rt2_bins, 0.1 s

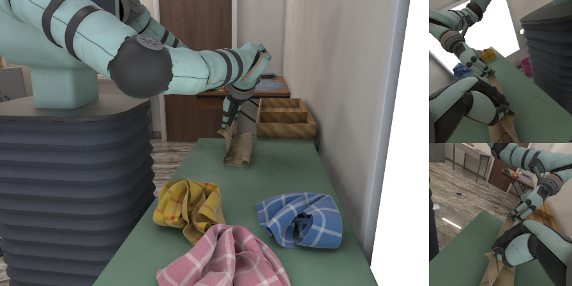R 384 38 92, -34 0 -94, 10 99 -3, 0, tips 13 39 102, 18 46 105, 4 46 105. L 390 177 91, -35 0 -94, -2 100 1, 0, tips 12 -38 102, 18 -46 104, 3 -46 104. Base. Camera 482 -786 297, -14 95 -29, 99 14 -1

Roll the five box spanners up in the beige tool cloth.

0 131 128 128 128 132 125 255 128 128 128 128 128 128 128 128 128 131 128 128 129 132 131 255 128 128 128 128 128 128 128 128 128 128 128 128
